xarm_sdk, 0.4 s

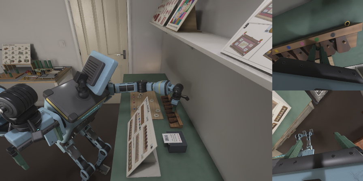R 376 -381 385, 0 0 -100, 0 -100 0, 110. L 651 463 68, -2 1 -100, -1 -100 -1, 14. Base. Camera 794 -489 793, -41 76 -51, 88 47 0
right.set_servo_cartesian([375.8, -380.8, 385.1, 179.9, -0.1, 0.0])
right.set_gripper_position(850)
left.set_servo_cartesian([651.0, 462.6, 68.4, -179.6, 1.1, -0.7])
left.set_gripper_position(106)
base.move(0.0, 0.0, 0.0)

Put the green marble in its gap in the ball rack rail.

left.set_servo_cartesian([650.2, 462.6, 61.5, -179.8, 0.7, -0.6])
left.set_gripper_position(0)
base.move(-0.1, 0.0, 0.0)
